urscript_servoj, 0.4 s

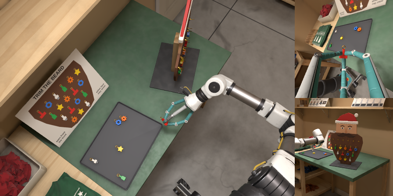R joints 2 58 -10 101 -76 66 -83, 462 -205 166, 22 75 -63, 6 -65 -76, 11, tips 0 -11 199, 7 4 199, -15 8 199. Torso joints 499. Base. Camera 195 87 1415, 31 -23 -93, -66 -75 -3
servoj([0.0303, 1.0118, -0.1659, 1.7710, -1.3287, 1.1554, -1.4552])
rq_move(239)
set_thumb([0.000, -0.011, 0.199])
set_index([0.007, 0.004, 0.199])
set_middle([-0.015, 0.008, 0.199])
set_torso([0.499])
set_base([0.000, 0.000, 0.0000])

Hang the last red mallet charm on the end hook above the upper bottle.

servoj([-0.2014, 1.0428, 0.1547, 1.6350, -1.1335, 1.2124, -1.8402])
rq_move(255)
set_thumb([0.000, -0.004, 0.197])
set_index([-0.002, -0.001, 0.195])
set_middle([-0.004, 0.002, 0.195])
